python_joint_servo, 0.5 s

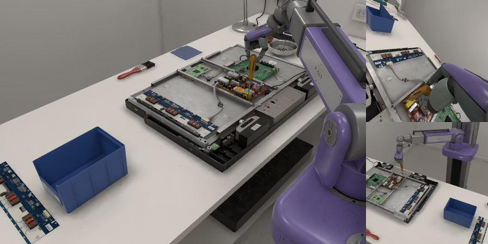R joints 43 97 103 34 -81 -66, 568 -343 1054, 0 0 -100, 93 37 0, 2, tips 16 30 122, 16 62 122, 7 32 70, -8 29 64, -17 31 57. Torso joints 689. Camera -45 626 1596, 57 -56 -59, -71 -70 -2
arm.servo_j([0.759, 1.685, 0.103, 0.586, -1.413, -1.154])
arm.gripper.move(0.002)
arm.move_thumb(0.016, 0.030, 0.122)
arm.move_index(0.016, 0.062, 0.122)
arm.move_middle(0.007, 0.032, 0.070)
arm.move_ring(-0.008, 0.029, 0.064)
arm.move_little(-0.017, 0.031, 0.057)
torso.move(0.689)

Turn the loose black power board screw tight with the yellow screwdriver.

arm.servo_j([0.759, 1.680, 0.100, 0.593, -1.400, -1.162])
arm.gripper.move(0.000)
arm.move_thumb(0.020, 0.062, 0.106)
arm.move_index(0.022, 0.032, 0.110)
arm.move_ring(-0.008, 0.029, 0.063)
arm.move_little(-0.016, 0.031, 0.057)
